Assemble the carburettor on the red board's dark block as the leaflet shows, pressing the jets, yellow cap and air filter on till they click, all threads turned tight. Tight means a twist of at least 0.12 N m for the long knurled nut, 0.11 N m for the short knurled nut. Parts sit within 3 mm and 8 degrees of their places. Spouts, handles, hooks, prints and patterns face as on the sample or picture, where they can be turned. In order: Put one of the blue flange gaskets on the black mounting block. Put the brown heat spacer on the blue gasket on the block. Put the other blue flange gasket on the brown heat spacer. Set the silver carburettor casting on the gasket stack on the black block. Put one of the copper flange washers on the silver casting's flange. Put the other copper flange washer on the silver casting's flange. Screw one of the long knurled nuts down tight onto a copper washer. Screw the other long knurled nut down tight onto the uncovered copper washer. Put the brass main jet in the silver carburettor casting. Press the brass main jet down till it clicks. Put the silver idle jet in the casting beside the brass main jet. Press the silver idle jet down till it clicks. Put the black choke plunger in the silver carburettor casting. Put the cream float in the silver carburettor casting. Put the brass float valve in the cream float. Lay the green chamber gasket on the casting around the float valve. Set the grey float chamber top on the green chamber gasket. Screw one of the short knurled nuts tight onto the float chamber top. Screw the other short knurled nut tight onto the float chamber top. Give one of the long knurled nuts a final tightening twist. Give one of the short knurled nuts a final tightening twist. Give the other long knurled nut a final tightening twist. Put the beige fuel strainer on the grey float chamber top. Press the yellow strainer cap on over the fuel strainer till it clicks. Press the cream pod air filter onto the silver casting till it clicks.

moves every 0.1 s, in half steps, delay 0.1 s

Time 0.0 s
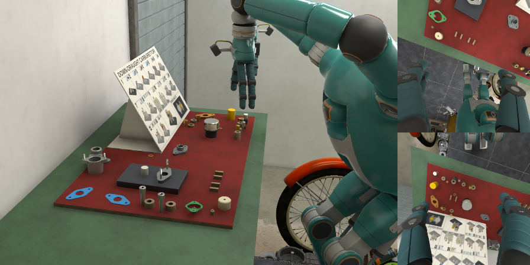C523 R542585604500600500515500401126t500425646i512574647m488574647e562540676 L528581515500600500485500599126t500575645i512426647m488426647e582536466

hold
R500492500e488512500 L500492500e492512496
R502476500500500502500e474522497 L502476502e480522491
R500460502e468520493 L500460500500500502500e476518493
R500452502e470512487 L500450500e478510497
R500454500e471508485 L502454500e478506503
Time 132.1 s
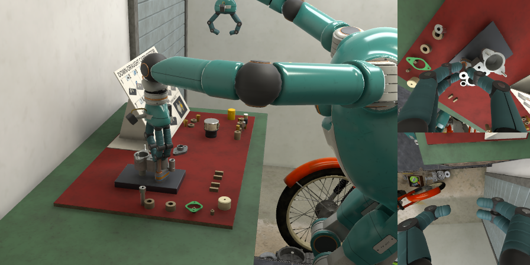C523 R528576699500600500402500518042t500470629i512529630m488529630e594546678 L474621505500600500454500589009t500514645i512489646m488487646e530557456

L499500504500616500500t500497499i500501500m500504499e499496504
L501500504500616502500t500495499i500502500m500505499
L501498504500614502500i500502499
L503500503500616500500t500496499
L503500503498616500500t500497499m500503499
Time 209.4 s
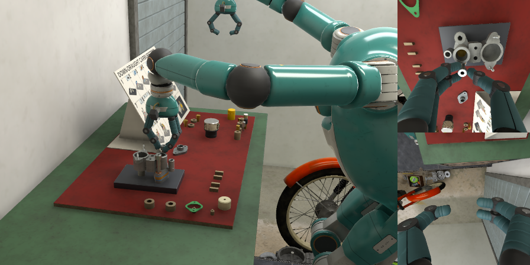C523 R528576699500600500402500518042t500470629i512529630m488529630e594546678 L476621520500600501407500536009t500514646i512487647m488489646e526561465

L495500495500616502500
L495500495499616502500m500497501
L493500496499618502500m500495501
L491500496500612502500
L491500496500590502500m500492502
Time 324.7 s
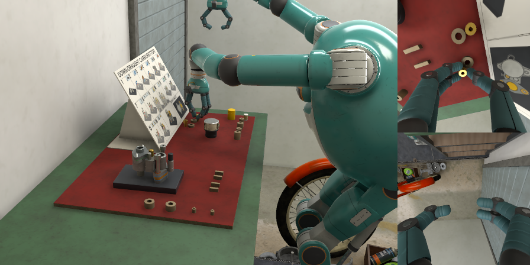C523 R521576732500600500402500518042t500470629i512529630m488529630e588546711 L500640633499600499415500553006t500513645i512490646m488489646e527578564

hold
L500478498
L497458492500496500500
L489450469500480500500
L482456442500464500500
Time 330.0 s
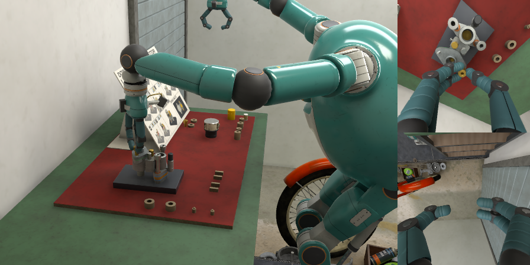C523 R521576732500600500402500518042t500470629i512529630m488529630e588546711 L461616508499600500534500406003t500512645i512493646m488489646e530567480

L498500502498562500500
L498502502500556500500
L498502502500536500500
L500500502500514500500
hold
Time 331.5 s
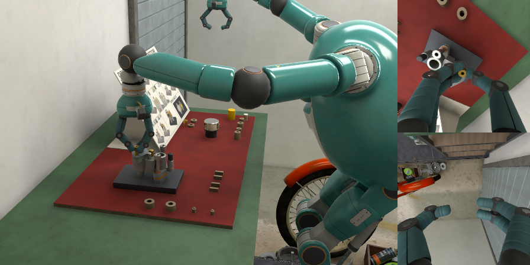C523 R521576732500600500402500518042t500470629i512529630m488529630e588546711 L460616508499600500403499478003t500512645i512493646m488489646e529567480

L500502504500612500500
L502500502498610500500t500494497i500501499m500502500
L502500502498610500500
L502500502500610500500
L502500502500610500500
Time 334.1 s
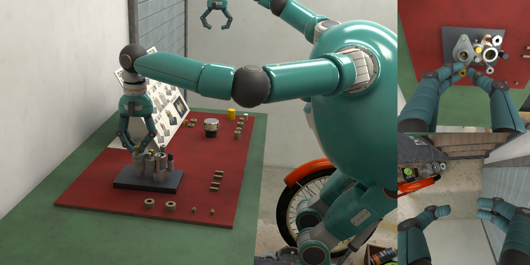C523 R521576732500600500402500518042t500470629i512529630m488529630e588546711 L461616508500600499599500486006t500513645i512492646m488488647e529566481

L496500504500402502500t500505499i500490500m500494500
L496500502500390500500t500504500i500493500
L496500500502388500500t500502501m500498500
L494500499502386500500i500498501
L496502498500384500500
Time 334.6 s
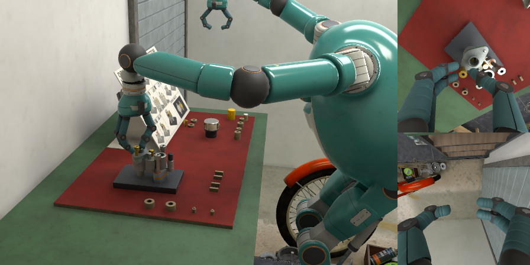C523 R521576732500600500402500518042t500470629i512529630m488529630e588546711 L460616509499600500575501566019t500519645i512483646m488482646e529567481

L498500496500386500500
L500500496502386500500
L499500494502386500500e500494498
L501500494500386500500
L502500496500386500500
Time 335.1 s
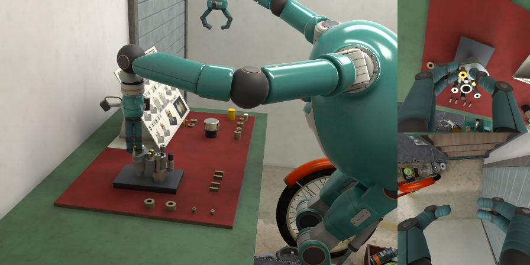C523 R521576732500600500402500518042t500470629i512529630m488529630e588546711 L459617508499600500478500598019t500519646i512482647m488482646e529567481

L504500498502386500500
L504500498502386500500
L504500498500386498500
L504500498500386498500
L504500502500386500500
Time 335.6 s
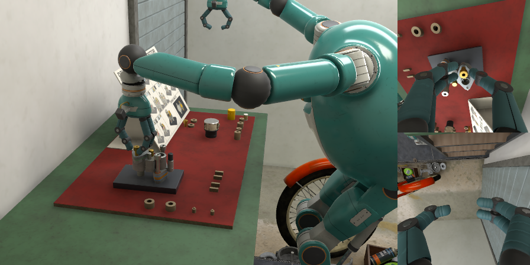C523 R521576732500600500402500518042t500470629i512529630m488529630e588546711 L460616507499600500404500528019t500519646i512482647m488482646e529567480

L506502501500386500500
L504500502502386500500
L504500502502386500500
L504500504502386500500
L502500504500384500500
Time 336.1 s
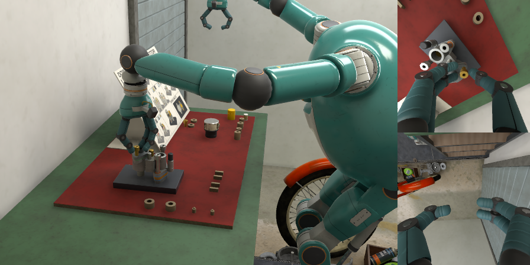C523 R521576732500600500402500518042t500470629i512529630m488529630e588546711 L461617508499600500429499429019t500519646i512482647m488482646e530567479

L500500504500386498500
L501500506502388498500
L500500504502386500500
L498500504500386500500
L496500504500394500500
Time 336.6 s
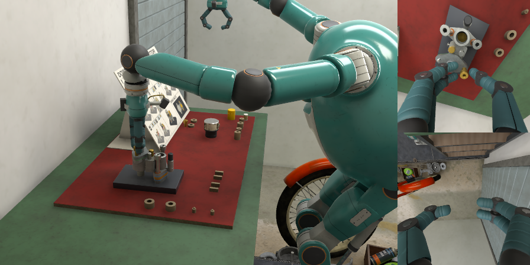C523 R521576732500600500402500518042t500470629i512529630m488529630e588546711 L462617509500600500528500404019t500519646i512482647m488482646e530568480

L498500502500434500500
L500500500500474500500
hold
hold
hold
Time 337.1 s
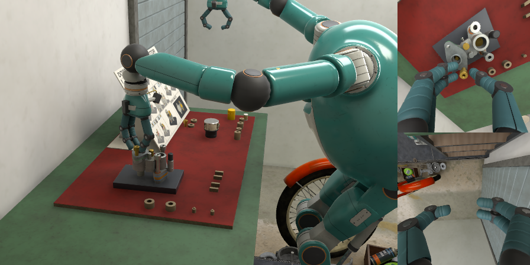C523 R521576732500600500402500518042t500470629i512529630m488529630e588546711 L461616509499600500572500431019t500519646i512482647m488482646e529568480

L500500500500512500500t500495500i500505500m500505500
L502500498500530500500
L502500496500564500500i500505500
L502500496500596500500t500494498i500505499m500504499
L501500494500612500500t500490496i500508497m500507497
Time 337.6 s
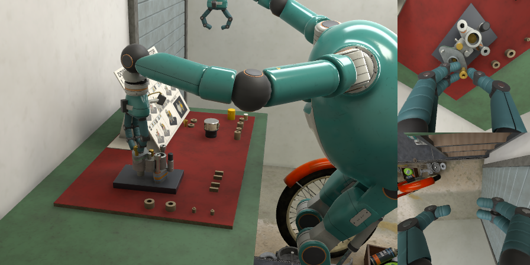C523 R521576732500600500402500518042t500470629i512529630m488529630e588546711 L462616509499600500544500410010t500514646i512487647m488486647e530568480

L501500494500614500500m500507497
L500498496500614502500
L500498496500616502500t500495498i500501500m500505499
L498498496498616500500t500497499i500498501m500504499
L498498496498616500500
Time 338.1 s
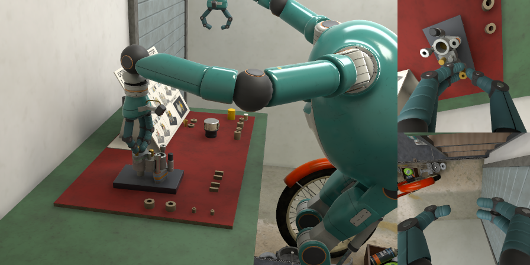C523 R521576732500600500402500518042t500470629i512529630m488529630e588546711 L462616507499600501442500419004t500512645i512493644m488487646e530568479

L498498498500616500500t500498499i500497501m500503499
L496500498500616500500t500498499m500502499
L496500498500614500500i500498501
L496498500500614502500t500498500i500498501m500501500
L496498500500616502500t500497499
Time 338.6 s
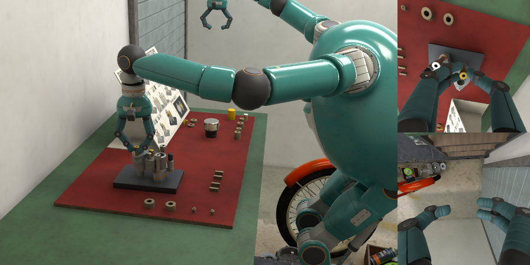C523 R521576732500600500402500518042t500470629i512529630m488529630e588546711 L460616507500600501401500512007t500513645i512490646m488487646e529567480

L496500502498616502500
L496500502498616500500t500497499
L498500504498616500500t500498499
L498500504500616500500i500499500
L498500504500616500500
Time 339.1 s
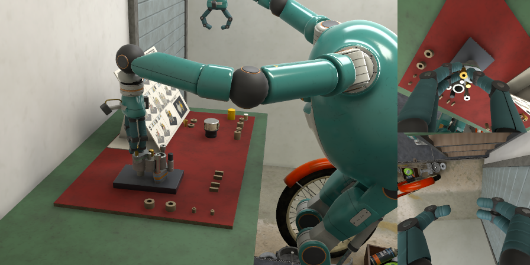C523 R521576732500600500402500518042t500470629i512529630m488529630e588546711 L459616508500600500465500594008t500514646i512489646m488487647e528567482

L500500504500614500500t500499500m500500499
L502500504500614502500
L502500504500616502500t500498499m500501500
L504500504500616500500t500496499i500501500
L504498502498616500500m500502500
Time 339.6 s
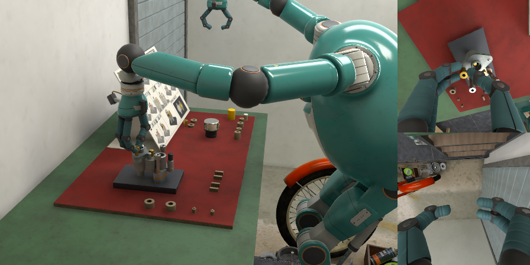C523 R521576732500600500402500518042t500470629i512529630m488529630e588546711 L459616509500600500566500575009t500514646i512488646m488487646e528567482

L504500502498616502500
L504500500500614500500
L504500500500606500500t500498499
L502500500500568500500i500499500m500501499
Lt500499499
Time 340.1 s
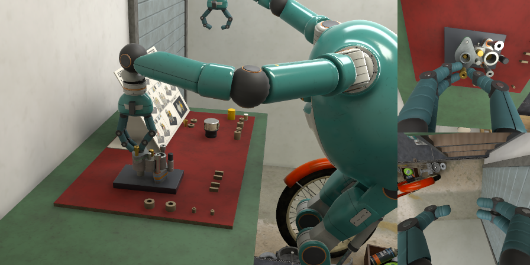C523 R521576732500600500402500518042t500470629i512529630m488529630e588546711 L461616509500600499599500484008t500513646i512489646m488487647e529566481

L500500498500504500500
Lm500501500
Lt500498499m500502500
Li500501499
L500500500500498500500t500499500i500501500m500501500
L498500500500494500500t500501500i500499500m500499499
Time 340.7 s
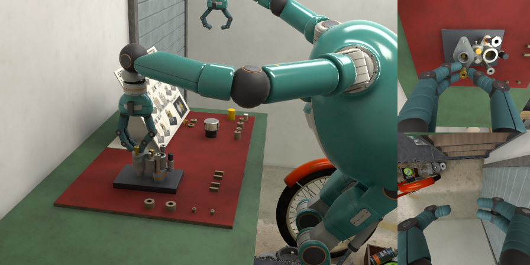C523 R521576732500600500402500518042t500470629i512529630m488529630e588546711 L461616509500600500598500479008t500514645i512489646m488487647e529566481

L498500500500482500500t500503500i500497500m500497499
L498500500500464500500t500504500i500495501m500496500
L498500498500432500500i500495500
L496500498502402500500t500503500
L496500498502388500500i500497500
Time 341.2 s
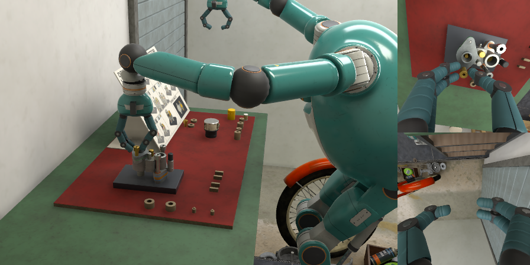C523 R521576732500600500402500518042t500470629i512529630m488529630e588546711 L460616509500600499600500509015t500517646i512485646m488484646e529567481

L496500498500386500500m500499500
L498500496500388500500e500494500
L498500496502386500500
L497498494502386500500
L500500496500386498500
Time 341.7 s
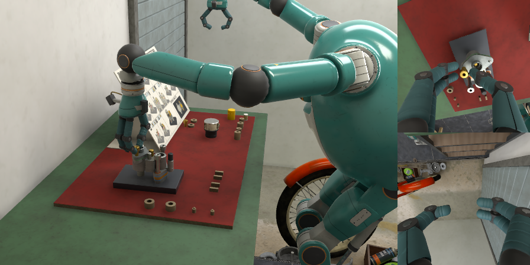C523 R521576732500600500402500518042t500470629i512529630m488529630e588546711 L459616508499600500540500591019t500519646i512483646m488482647e528566482

L502500496500386498500
L502500496500388500500
L501500494500388500500
L504500496500386500500
L504500498500386500500
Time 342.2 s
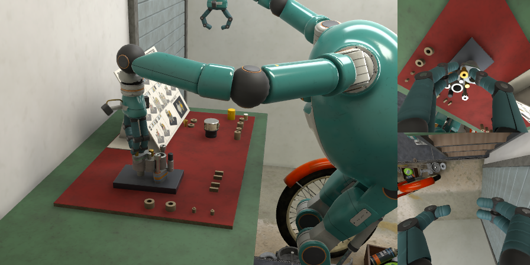C523 R521576732500600500402500518042t500470629i512529630m488529630e588546711 L459616507500600500440500580019t500519646i512482646m488482647e529566481

L504500500500386500500
L504500500502386498500
L506500499502386498500
L506500499500386500500
L504500502500386500500
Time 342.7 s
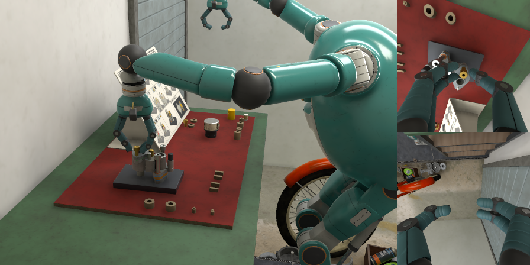C523 R521576732500600500402500518042t500470629i512529630m488529630e588546711 L461616507500600500401500485019t500519646i512482646m488482647e530567480

L502500504500386500500
L502502504500386498500
L502502504502386498500
L502500504502386500500
L500500504500386500500
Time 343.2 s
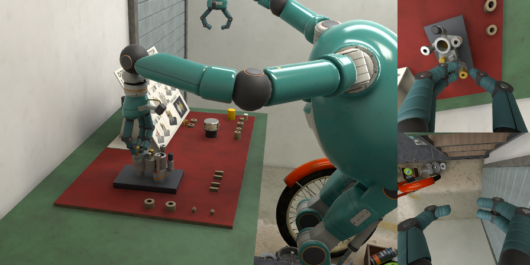C523 R521576732500600500402500518042t500470629i512529630m488529630e588546711 L462616508500600500465500406019t500519646i512482646m488482647e530568479

L500500504500386498500
L498500504500386498500
L496500504500394500500e500496502
L498500504500434500500
L500500500500476500500
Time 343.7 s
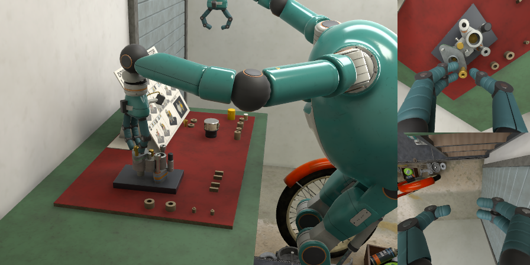C523 R521576732500600500402500518042t500470629i512529630m488529630e588546711 L461616509500600500564500423019t500519646i512482646m488482647e529568480

L500500500
hold
L500500500500502500500t500496500i500503500m500504500
L500500500500512500500t500495500i500504500m500505500
L500500500500528500500t500495500
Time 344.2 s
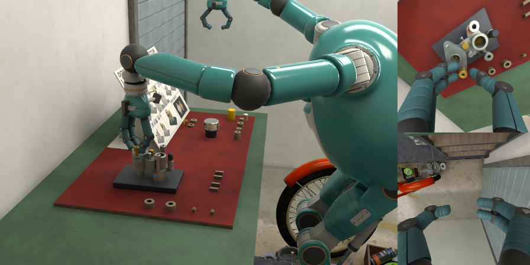C523 R521576732500600500402500518042t500470629i512529630m488529630e588546711 L461616509500600500571500430018t500519646i512483646m488483647e529568480

L502500498500562500500t500497499i500501500m500502499
L502500496500596500500t500491496i500506498m500507497
L502500496500612502500t500489495i500508497m500508497
L502500496500614502500t500489495i500508497m500509497
L500498496500614500500t500490496i500506498m500509497
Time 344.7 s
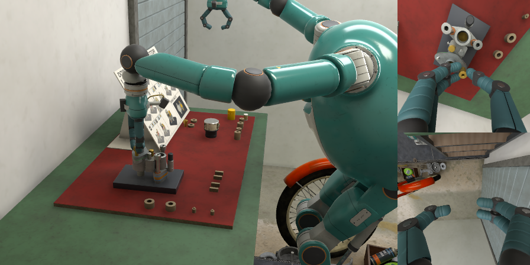C523 R521576732500600500402500518042t500470629i512529630m488529630e588546711 L462617508500600500513500401006t500512644i512489645m488487646e530567479

L500498496500616500500i500503499
L498498498500616500500t500492497i500501500
L498498498498616500500
L498498498498616502500t500494498i500498501m500507498
L498498498500616502500t500494498m500506498
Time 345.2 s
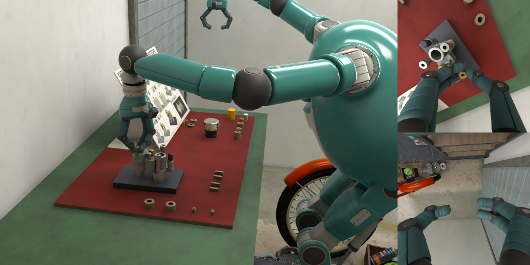C523 R521576732500600500402500518042t500470629i512529630m488529630e588546711 L461617507500600500419500441003t500512644i512494643m488487646e530567480

L498498498500616500500t500495498i500497501m500505498
L496500500498616500500t500496498i500497501
L496500500498614500500t500496499i500497502m500503499
L498498502500614500500t500497499i500497501
L498500502500616500500t500496499i500499501
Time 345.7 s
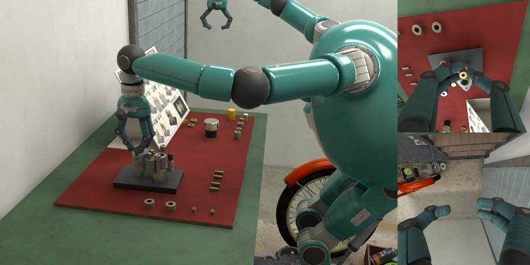C523 R521576732500600500402500518042t500470629i512529630m488529630e588546711 L460617507500600500410500544006t500513645i512491645m488488646e529567481

L498500502500616502500i500499500
L498500502500616502500t500496498
L500500502498616502500i500499500m500502499
L500500504498616500500t500497499
L502498502500614500500
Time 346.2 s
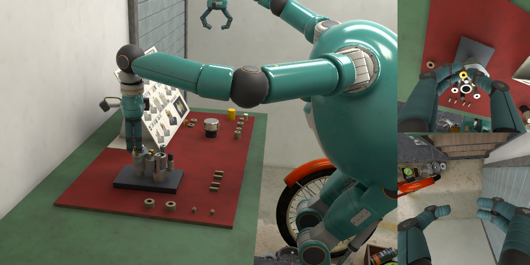C523 R521576732500600500402500518042t500470629i512529630m488529630e588546711 L459617508499600500497500600007t500513645i512489645m488488646e529567482

L502500502500614500500t500495498i500501500m500504499
L502500502500614502500t500494498
L504500502500616502500
L504498500498616500500
L504500500498616500500t500496499
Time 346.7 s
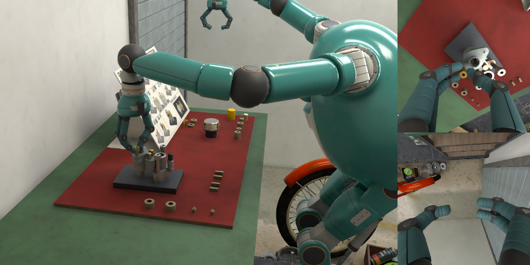C523 R521576732500600500402500518042t500470629i512529630m488529630e588546711 L460617509500600500587500550007t500513645i512490645m488488646e529566481

L504500500500608500500t500497499i500499500m500503499
L502500498500566500500t500498499m500502499
L500500500500524500500i500498500
Lt500499499
Lt500498499
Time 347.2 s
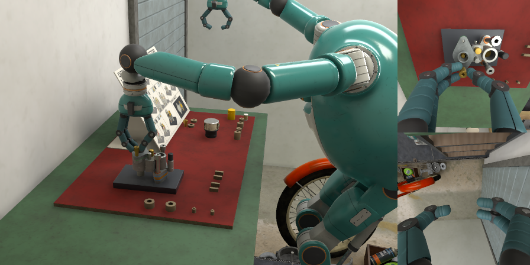C523 R521576732500600500402500518042t500470629i512529630m488529630e588546711 L461617509500600500598500479008t500513645i512489645m488487646e529566481

hold
L500498500500498500500t500499500i500501500m500501500
L500498500500494500500t500501500i500499500m500499500
L498500500500482500500t500502500i500498500m500497500
L498500500500464500500t500504500i500496500m500496500
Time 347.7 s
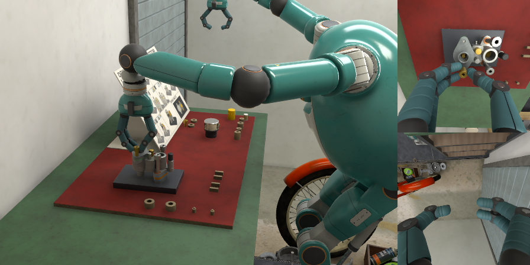C523 R521576732500600500402500518042t500470629i512529630m488529630e588546711 L461616509500600500598500483010t500514646i512488645m488486647e529566481

L496500500500432500500i500497500
L496500498500402500500t500503500
L496500498500388500500i500498501
L496500496500386500500i500498501m500499500
L498500496500386500500i500498501
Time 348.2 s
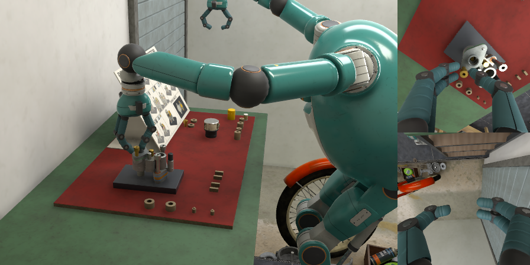C523 R521576732500600500402500518042t500470629i512529630m488529630e588546711 L460616509500600500582500558017t500518645i512485646m488483647e528567482

L498500496500386500500
L498500496502386500500i500498500
L500500496502386500500i500499500
L501500494500386500500
L501500494500386498500e502496498
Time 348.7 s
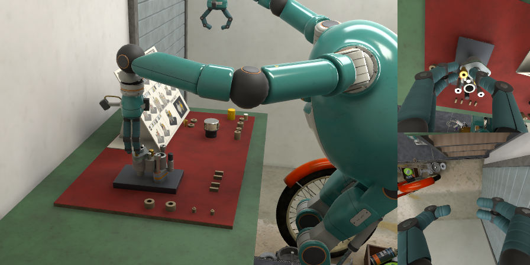C523 R521576732500600500402500518042t500470629i512529630m488529630e588546711 L459616508499600500489500599019t500519645i512482646m488482647e528567482

L502500496500386498500
L504500498500386500500
L504500498500386500500
L504500498500386500500
L504500500502386500500
